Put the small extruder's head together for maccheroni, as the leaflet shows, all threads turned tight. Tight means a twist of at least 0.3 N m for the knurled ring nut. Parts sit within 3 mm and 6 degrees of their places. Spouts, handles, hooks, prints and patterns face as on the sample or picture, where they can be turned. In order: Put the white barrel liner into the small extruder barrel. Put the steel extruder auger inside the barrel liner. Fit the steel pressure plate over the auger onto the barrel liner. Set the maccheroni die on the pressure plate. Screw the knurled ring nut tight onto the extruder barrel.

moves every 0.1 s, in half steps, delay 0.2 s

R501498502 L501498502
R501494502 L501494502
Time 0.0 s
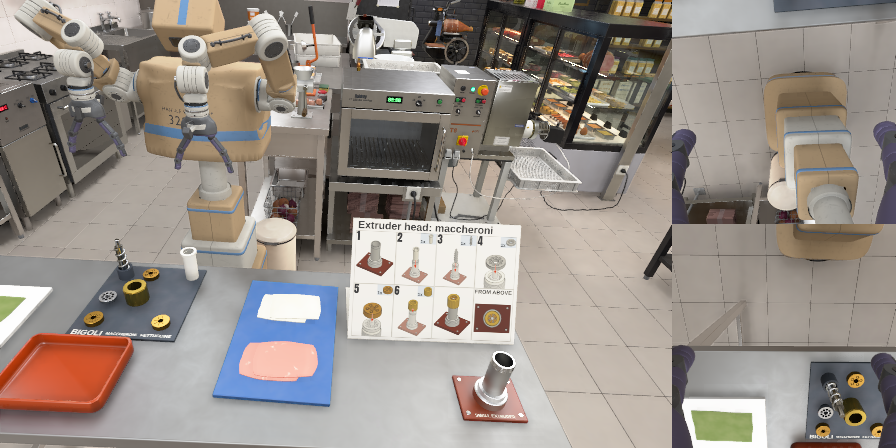C532 R338618525500600500600500495126t500426646i500574647e300538565 L418621511500600500400500505126t500575646i500426647e459540550

R501484502e496502484 L501484502e497492497
R501470504e492496477 L501472504e499478496
R501458502e492486477 L501460502e499466496
R501450502e497478481 L501450502e497462497
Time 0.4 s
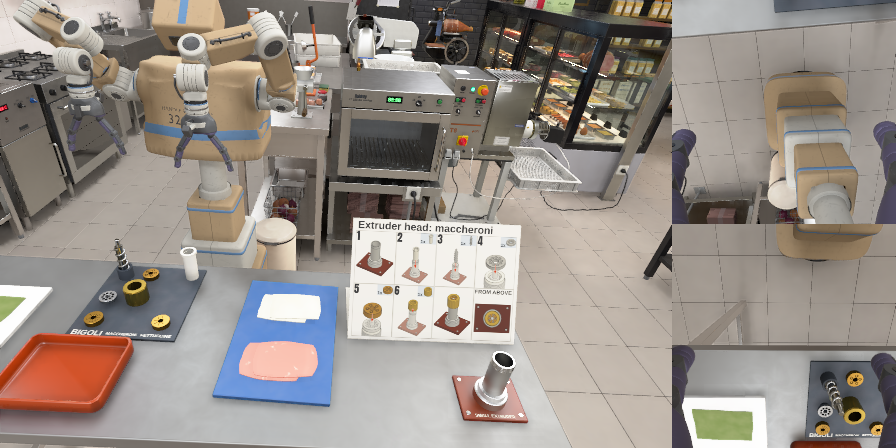C532 R338616525500600500600500495126t500426646i500574647e300538565 L418619511500600500400500505126t500575646i500426647e459539550

R501448504e500474484 L501446504e496460499
R501450502e502472486 L501450504e496460499
R503454503e503470488 L503456503e497462497
R503456503e502464492 L501456502e497462497
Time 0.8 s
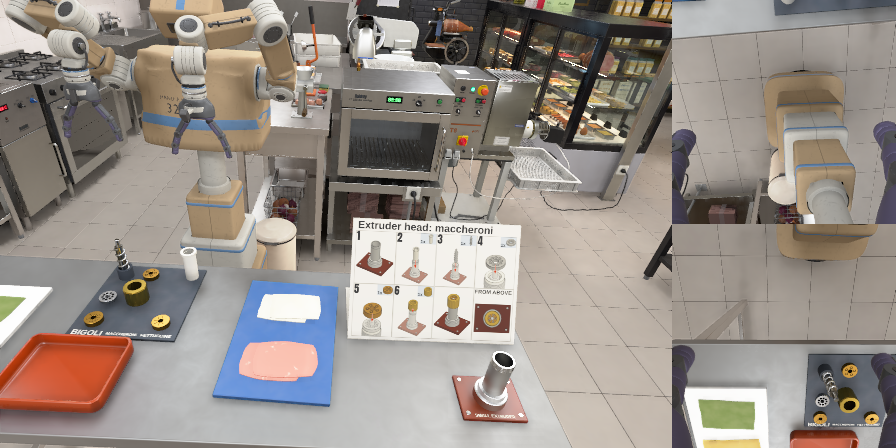C532 R338605525500600500600500495126t500426646i500574647e298533561 L418608511500600500400500505126t500575646i500426647e459531550

R501458502e503460497 L501456502e497462497
R501458502e503460497 L501456502e497462497
R501454504e505458497 L501454502e497460497
R501456504e503460497 L501456502e497462495
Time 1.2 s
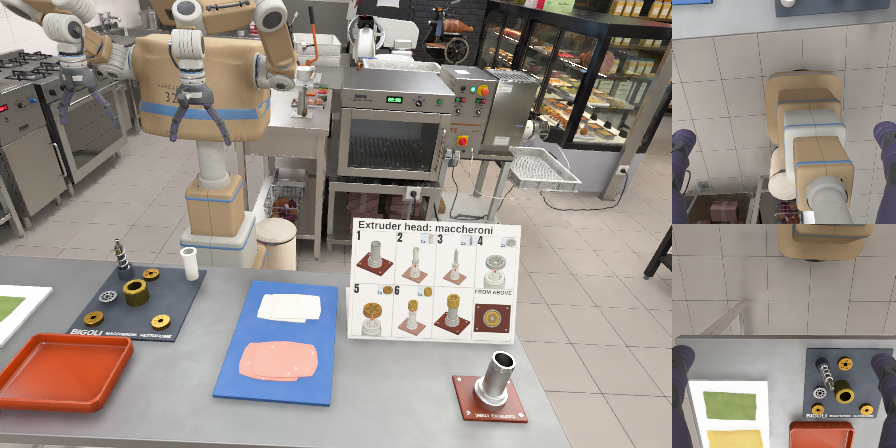C532 R338596524500600500600500495126t500426646i500574647e298526560 L418599511500600500400500505126t500575646i500426647e459522550

R501454502e505458497 L501456502e497462497
R501456502e505458497 L501456502e497462495
R501454502e503458497 L503456505e497462495
R501460502e501462496 L503460505e500464494
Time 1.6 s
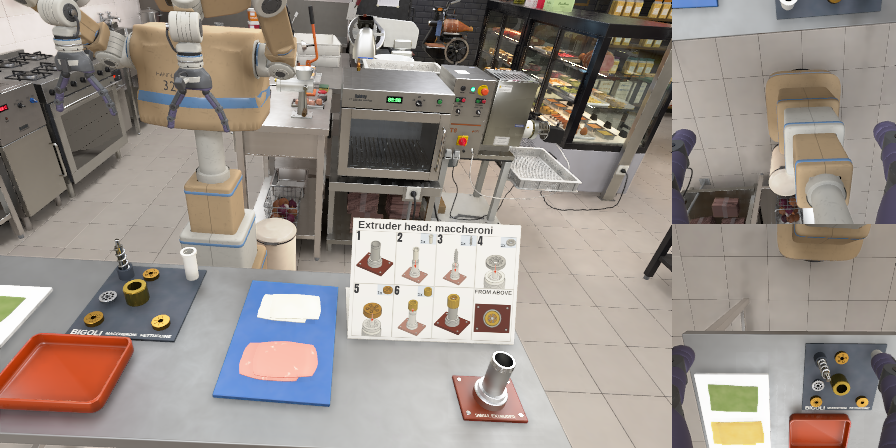C532 R338588525500600500600500495126t500426646i500574647e298516560 L418591511500600500400500505126t500575646i500426647e459513550

R503468503e500464494 L501468502e501468490
R501482504 L501482502e498484491
hold
hold
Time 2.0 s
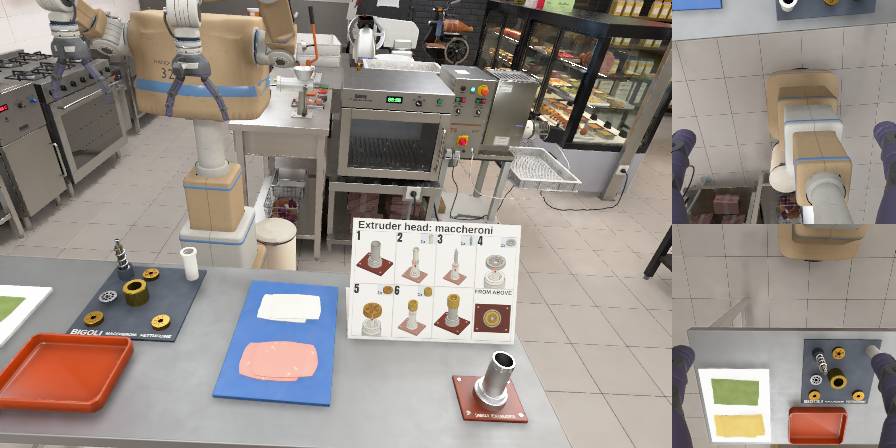C532 R338580525500600500600500495126t500426646i500574647e298508560 L418582511500600500400500505126t500575646i500426647e460505549

hold
R503496503
hold
B501502500
B503507500
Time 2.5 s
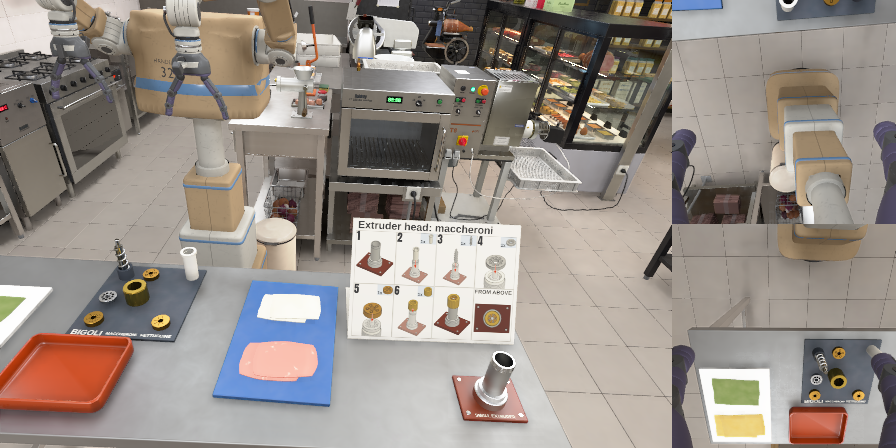C532 R338580525500600500600500495126t500426646i500574647e297507560 L418582511500600500400500505126t500575646i500426647e460504549

B507515501
B511524502
B515531502
B518538502
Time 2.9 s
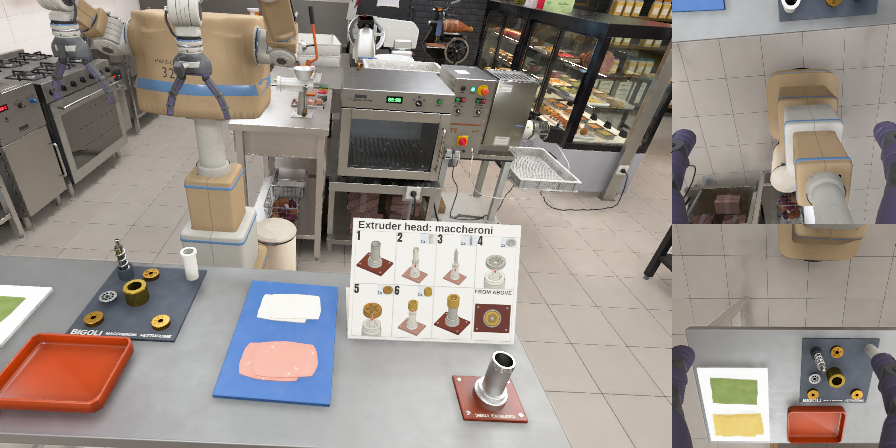C532 R340580523501600500600499495126t500426646i500574647e301507558 L420582510501600500400501505126t500575646i500426647e463504547

B522545502
B524550502
B526556503
B528559504
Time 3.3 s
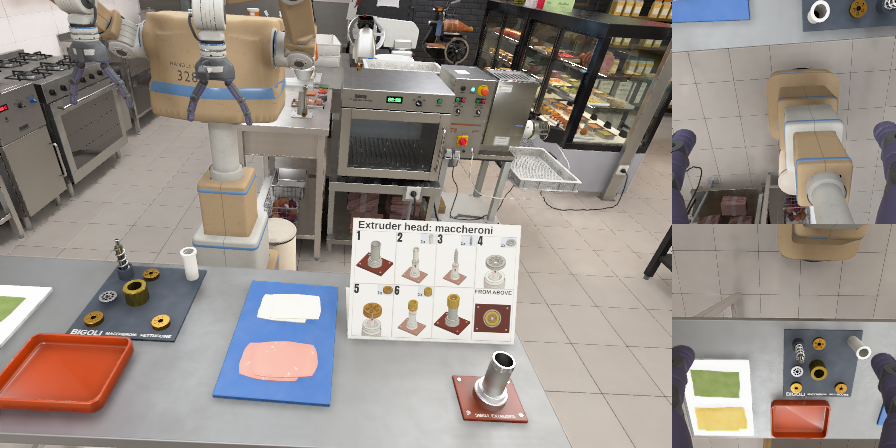C532 R357580514500600500600500495126t500426646i500574647e317507549 L437583501500600500400500504126t500575646i500426647e479504539

B529561504
B530564503
B531565503
B530563504
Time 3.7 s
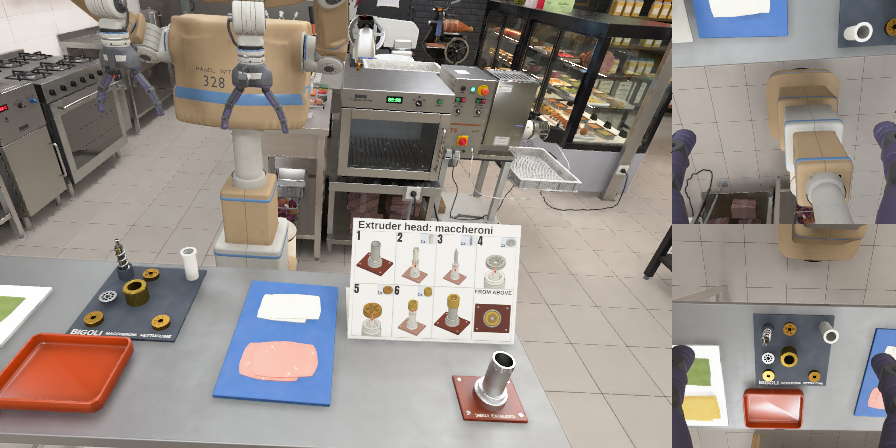C532 R382579501500600500600500497126t500426646i500574647e341507535 L462582489500600500400500503126t500575646i500426647e503504527

B530563504
B529561503
B526556503
B524551503
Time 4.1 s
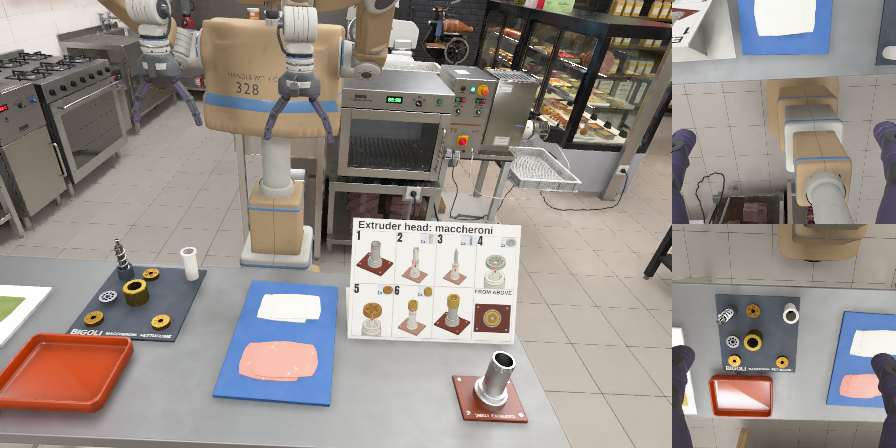C532 R410580486500600500600500498126t500426646i500574647e369507521 L490582475500600500400500502126t500575646i500426647e531504514

B522546503
B519540502
B516533502
B512526501
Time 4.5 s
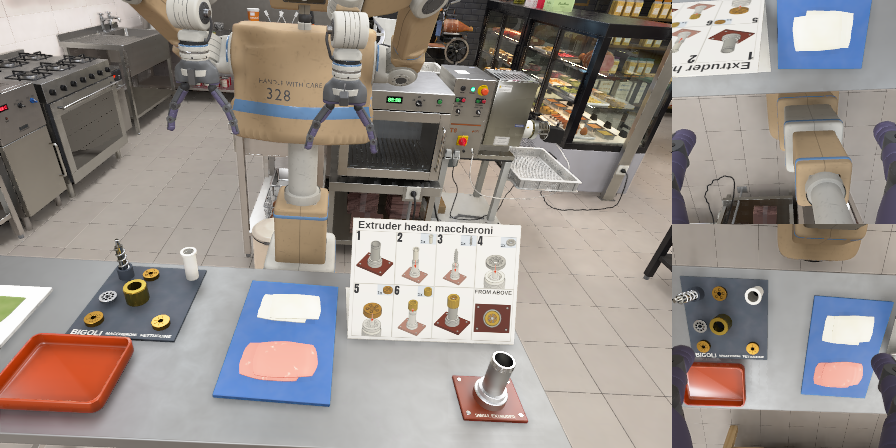C532 R434579475500600500600500498126t500426646i500574647e391507509 L514582464500600500400500502126t500575646i500426647e554504503

B508517501
B504509500
hold
hold
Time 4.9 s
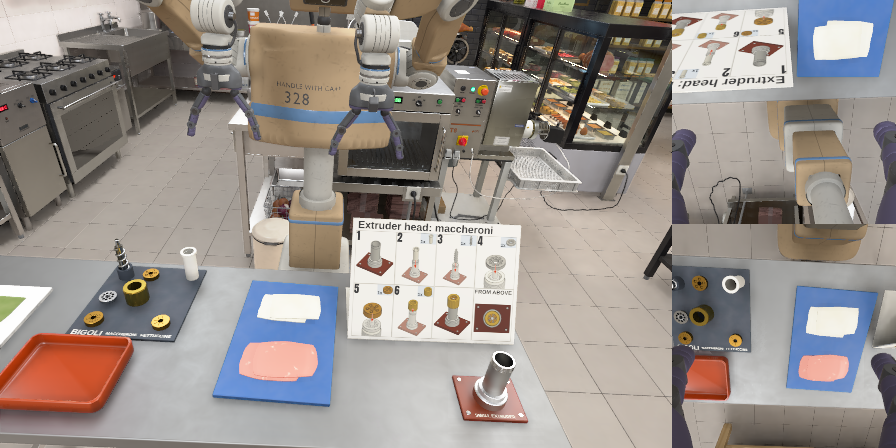C532 R446579469500600500600500499126t500426646i500574647e403507503 L526582459500600500400500501126t500575646i500426647e565504498

hold
hold
hold
hold
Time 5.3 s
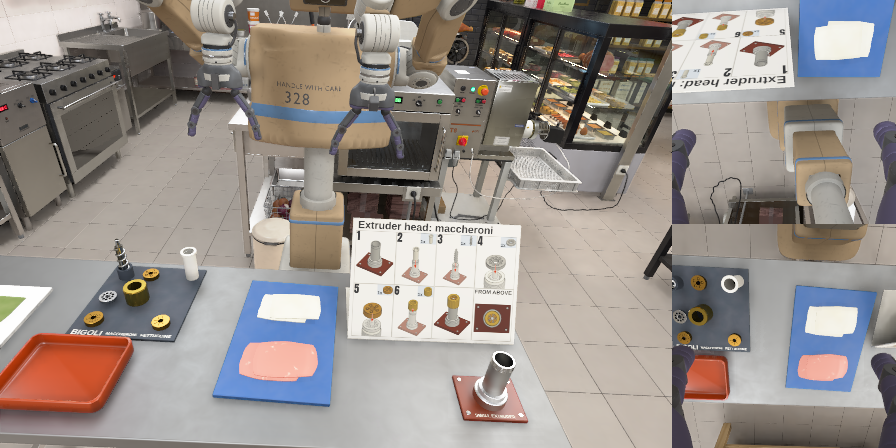C532 R445579469500600500600500499126t500426646i500574647e403507502 L525582459500600500400500501126t500575646i500426647e566504498

hold
hold
R490518506498486501500t500505500i500494500e494504500
R479542507497470503500t500512500i500488500e482504504
